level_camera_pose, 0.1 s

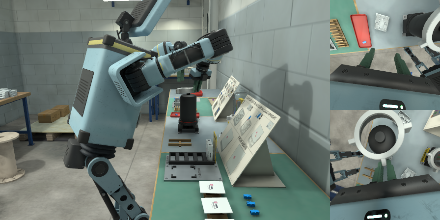R 170 240 1422, -19 92 34, 88 1 47, 11. L 100 216 1675, 1 100 1, -38 1 -92, 56. Base. Camera 506, 0 24 97, 100 1 0
R543560605481592534588501547011 L525554669501600501462501408056 B500500500

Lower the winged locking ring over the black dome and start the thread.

R543564606481592534588501547000
